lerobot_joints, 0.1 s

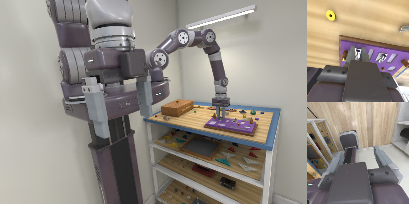R joints 12 1 17 124 0 38 -12, 332 -245 315, 0 0 -100, 0 -100 0, 94. L joints 60 56 23 85 1 17 29, 263 538 46, 0 -1 -100, 100 0 0, 20. Torso joints 869. Base. Camera 548 -407 405, -65 72 -23, 76 64 -11
{"right_j1.pos": 12.1, "right_j2.pos": 0.8, "right_j3.pos": 17.2, "right_j4.pos": 124.3, "right_j5.pos": 0.0, "right_j6.pos": 37.8, "right_j7.pos": -12.1, "right_grip.pos": 100, "left_j1.pos": 59.9, "left_j2.pos": 55.7, "left_j3.pos": 22.6, "left_j4.pos": 85.1, "left_j5.pos": 0.7, "left_j6.pos": 17.1, "left_j7.pos": 29.2, "left_grip.pos": 21, "t1.pos": 869.2, "forward.pos": 0.0, "left.pos": 0.0, "turn_left.pos": 0.0}

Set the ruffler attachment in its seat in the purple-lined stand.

{"right_j1.pos": 12.2, "right_j2.pos": 0.8, "right_j3.pos": 17.3, "right_j4.pos": 124.3, "right_j5.pos": 0.0, "right_j6.pos": 37.7, "right_j7.pos": -12.2, "right_grip.pos": 100, "left_j1.pos": 59.8, "left_j2.pos": 53.6, "left_j3.pos": 22.5, "left_j4.pos": 86.5, "left_j5.pos": 0.7, "left_j6.pos": 17.9, "left_j7.pos": 29.4, "left_grip.pos": 21, "t1.pos": 869.3, "forward.pos": -0.2, "left.pos": -0.2, "turn_left.pos": 0.0}
